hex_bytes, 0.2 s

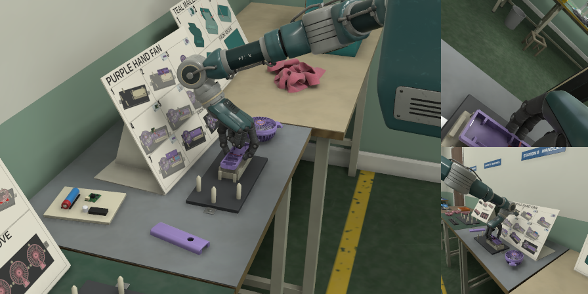R 50 726 1349, 0 100 -3, 95 -1 -33, 34, tips 15 22 124, 24 71 125, 6 71 125, -10 43 56, -22 42 51. Base. Camera 783, 1 47 88, 100 -1 0

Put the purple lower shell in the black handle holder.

81E7F88277FD7B77E5CC3800800800800800800800800800800800800800800800800800800
